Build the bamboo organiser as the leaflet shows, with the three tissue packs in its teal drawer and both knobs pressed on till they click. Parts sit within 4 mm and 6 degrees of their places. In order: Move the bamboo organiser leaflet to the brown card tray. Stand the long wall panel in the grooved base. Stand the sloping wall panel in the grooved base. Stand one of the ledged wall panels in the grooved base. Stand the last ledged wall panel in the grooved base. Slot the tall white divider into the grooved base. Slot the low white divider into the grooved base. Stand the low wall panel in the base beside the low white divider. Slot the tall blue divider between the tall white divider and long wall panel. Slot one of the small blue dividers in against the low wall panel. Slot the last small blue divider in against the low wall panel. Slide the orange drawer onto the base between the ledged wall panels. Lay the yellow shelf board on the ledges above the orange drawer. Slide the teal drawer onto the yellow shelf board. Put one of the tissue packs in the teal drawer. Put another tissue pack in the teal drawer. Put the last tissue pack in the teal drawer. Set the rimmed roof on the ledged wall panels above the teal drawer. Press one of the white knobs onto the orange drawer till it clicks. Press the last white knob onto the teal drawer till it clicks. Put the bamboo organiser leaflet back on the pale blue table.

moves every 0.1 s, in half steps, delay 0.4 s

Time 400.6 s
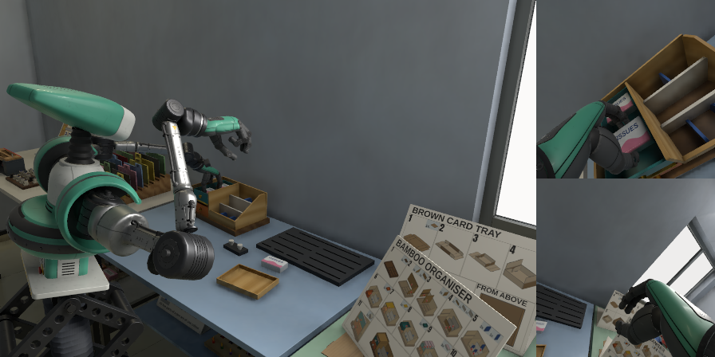C519 R482588546543586526573450546018t515530624i524563625m507563625r490541566l479539559e460620465 L444684727500600503429502430047t515486624i524425625m506425625r490458556l478458551e347623679

Lt500502500r500501503
Lr500502507l501502506
Lm500497500l500501503
Lr500500504l500500503
Lr500500502l500500502
L501498502498500504500m500497500r500500502
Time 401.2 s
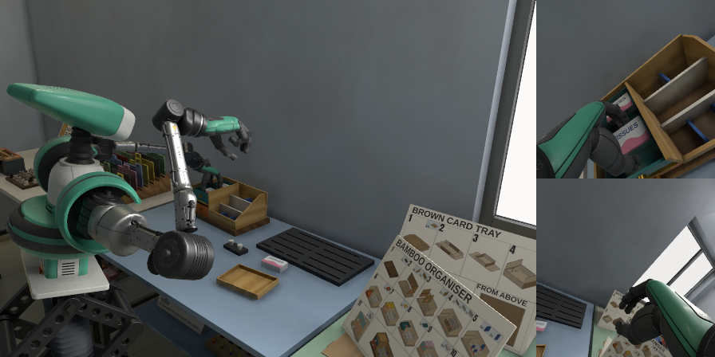C519 R482588546543586526573450546018t515530624i524563625m507563625r490541566l479539559e460620465 L444684727500600503429502430057t515490624i524418625m507419625r490458558l478459553e347623679

L501496502494500506500
L502494503489500512500r500500501l501500501e531490500
L503494505483500518500m499497500
L503492505480500522500
L505494504479500523500l500501501
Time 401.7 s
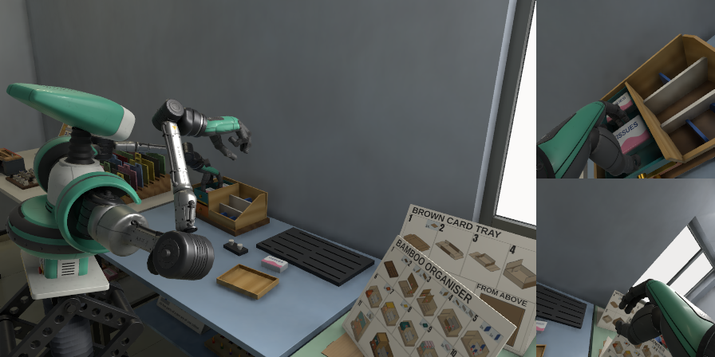C519 R482588546543586526573450546018t515530624i524563625m507563625r490541566l479539559e460620465 L443684727500600502429501430058t515490624i524417625m507418625r490460565l478460558e347623679

L504494507477500524500
L504496507477500524500m500496501
L504496507480500522500
L505498504484500517500m500494501
L504502502489500512500
